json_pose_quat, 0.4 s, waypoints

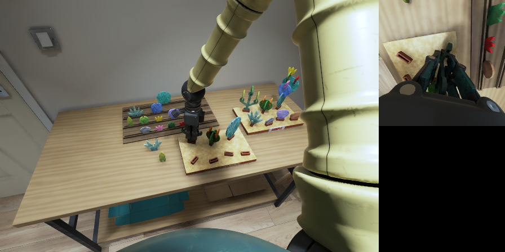R 651 -224 85, 0 1 -100, 85 -53 0, 18. Base. Camera 127 -27 700, 66 -23 -71, -33 -94 0
{"arm": {"position": [0.651, -0.224, 0.085], "rotation": [0.004, -0.873, -0.487, -0.003], "gripper": 0.018}, "base": [0.000, 0.000, 0.000]}

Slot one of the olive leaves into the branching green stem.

{"arm": {"position": [0.649, -0.216, 0.182], "rotation": [0.004, -0.868, -0.496, -0.005]}}
